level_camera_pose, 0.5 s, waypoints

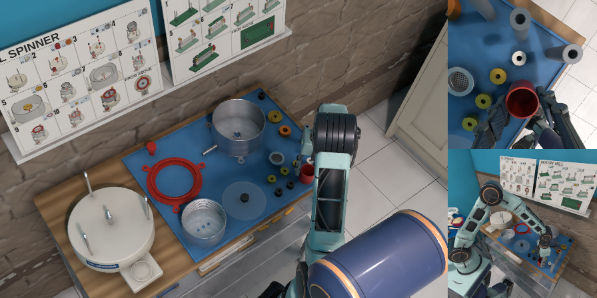R 362 1389 900, 0 100 0, 99 0 -13, 51. Base. Camera 1445, 5 82 57, 100 -6 0
R591847475500600500599500487051 B500500500

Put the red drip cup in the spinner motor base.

R588835473500600500600500499041
